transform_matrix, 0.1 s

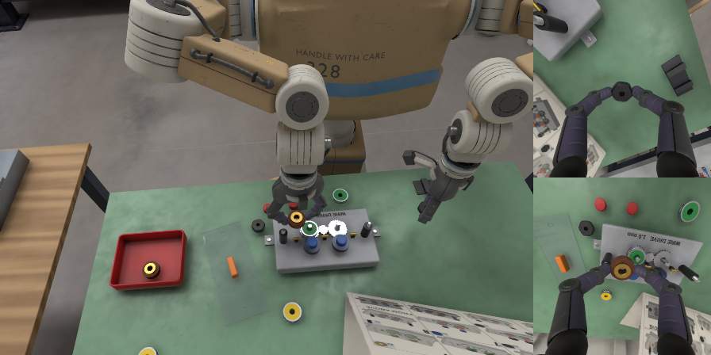R 377 -123 111, 0 0 -100, -22 98 0, 31, tips 0 -23 146, 0 24 146. L 341 153 88, 0 0 -100, -88 48 0, 25, tips 0 21 146, 0 -21 147. Base. Camera 702 -147 731, -56 -5 -82, -3 100 -5
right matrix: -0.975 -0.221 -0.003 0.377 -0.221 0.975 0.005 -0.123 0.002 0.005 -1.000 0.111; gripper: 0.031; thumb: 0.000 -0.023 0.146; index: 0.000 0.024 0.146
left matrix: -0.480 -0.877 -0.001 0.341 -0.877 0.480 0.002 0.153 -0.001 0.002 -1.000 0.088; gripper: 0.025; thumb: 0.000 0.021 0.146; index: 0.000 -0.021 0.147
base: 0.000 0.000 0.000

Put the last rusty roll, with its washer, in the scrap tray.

right matrix: -0.981 -0.196 -0.002 0.383 -0.196 0.981 -0.004 -0.178 0.003 -0.004 -1.000 0.112; gripper: 0.016; thumb: 0.000 -0.013 0.142; index: 0.000 0.008 0.141
left matrix: -0.480 -0.877 -0.001 0.341 -0.877 0.480 0.002 0.153 -0.002 0.002 -1.000 0.088; gripper: 0.010; thumb: 0.000 0.005 0.140; index: 0.000 0.004 0.137
